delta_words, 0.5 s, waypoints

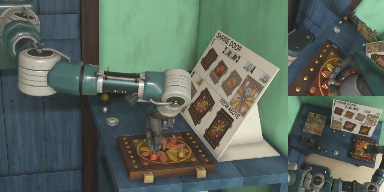R 46 586 1133, 0 100 0, -25 0 97, 10, tips 14 32 125, 24 56 126, 5 57 125, -10 43 56, -22 42 51. Base. Camera 653, 1 37 93, 100 -3 0

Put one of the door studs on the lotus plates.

R down 12 tipaway 0 close 10t503517495i497489496m500494497r500500500l500500500 B500500500
